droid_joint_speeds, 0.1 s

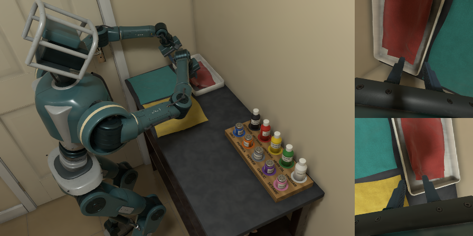R joints 72 -2 -70 56 -124 72 -25, 615 77 891, 35 24 -90, 93 -22 30, 36. L joints 88 33 -98 60 -95 64 -74, 663 263 897, 33 -2 -94, -92 22 -32, 39. Torso joints 369. Base. Camera -149 -1012 1897, 37 62 -69, 80 -59 -11

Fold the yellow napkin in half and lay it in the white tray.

[-0.21, 0.34, 0.24, 0.64, -0.07, 0.36, 0.13, 0.62, 0.05, 0.01, -0.05, 0.34, -0.02, 0.18, 0.32, 0.62, -0.004, 0.000, 0.000, 0.00]
